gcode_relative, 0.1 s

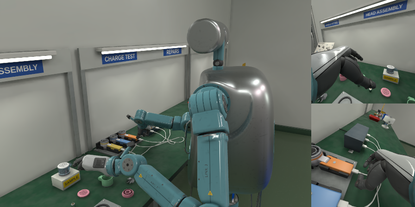R 540 -366 44, 37 -5 -93, -34 -94 -8, 15, tips 17 26 106, 17 68 107, 6 43 74. L 469 277 207, 65 -44 -62, -74 -55 -39, 57, tips 15 3 125, 15 -96 125, 7 -44 74. Base. Camera -34 907 656, 34 -90 -26, -94 -34 -2

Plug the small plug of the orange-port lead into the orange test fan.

T1 G91 G1 X-4.3 Y2.8 Z10.0 A-1.0 B-0.7 C2.3 S20.6
T1 M100 (thumb) 0.0 2.4 0.0
T1 M100 (index) 0.0 -2.5 0.0
T2 G91 G1 X0.0 Y0.0 Z0.0 A0.0 B0.0 C0.0 S57.3
